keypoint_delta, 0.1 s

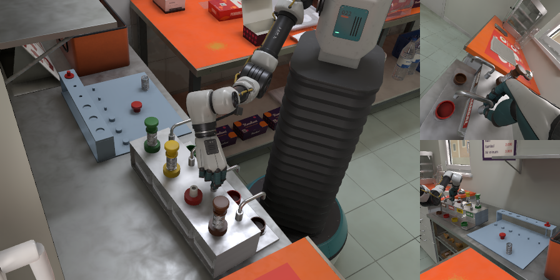R 73 883 817, 0 100 -1, 33 -1 -94, 4, tips 15 38 124, 24 56 125, 6 58 125, -10 43 56, -22 42 51. Base. Camera 1834, 5 67 74, 100 -7 0

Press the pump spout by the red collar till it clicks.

R501508500502499498499500506t502515494i499492498m500491496r500499501l501500500 B500500500
